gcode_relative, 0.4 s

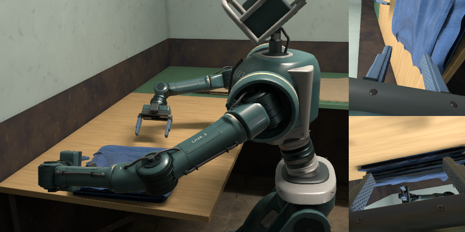R 493 -228 869, -1 80 -60, -100 -2 -1, 108. L 577 195 913, 3 -94 -35, 0 35 -94, 46. Base. Camera -3 1293 1489, 24 -91 -33, -97 -25 -3

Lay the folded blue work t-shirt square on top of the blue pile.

T2 G91 G1 X2.3 Y-0.4 Z-3.3
